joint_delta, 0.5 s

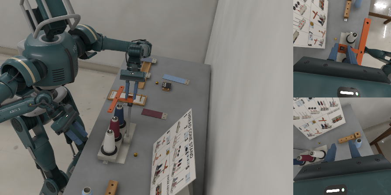R joints 61 81 -44 133 72 -68 -142, 451 -284 296, 69 18 -70, 25 -97 0, 40. L joints 79 39 -58 113 -93 84 1, 451 63 294, 25 -48 -84, -93 -35 -8, 25. Torso joints 398. Base. Camera 1122 -1060 1283, -37 71 -60, 85 52 9

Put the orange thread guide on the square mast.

R500500500501500499501500 L506475485453531536496475 B500500500
